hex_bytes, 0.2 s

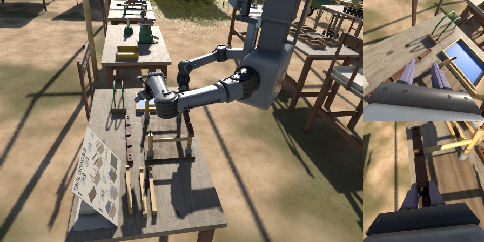R 78 882 1358, 11 72 -69, -99 0 -16, 30. L -201 795 1334, -53 71 47, 61 -6 79, 42. Base. Camera 1079, 4 58 82, 100 -6 0

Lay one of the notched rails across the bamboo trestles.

7BF7FD83980080080072B76B7769407548368FB71F800800800
